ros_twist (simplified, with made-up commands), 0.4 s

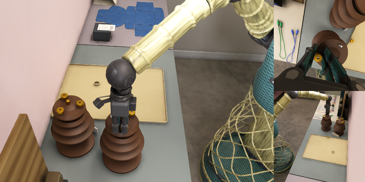R 932 -82 1064, 0 0 -100, -54 -84 0, 25. Base. Camera 1189 420 1765, -39 -62 -69, -87 49 5

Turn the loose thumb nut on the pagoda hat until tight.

twist: {linear: {x: 0.002, y: 0.006, z: -0.001}, angular: {x: 0.00, y: 0.01, z: 0.34}}
gripper: {position: 0.037}
cmd_vel: {linear: {x: 0.000, y: 0.000}, angular: {z: 0.000}}
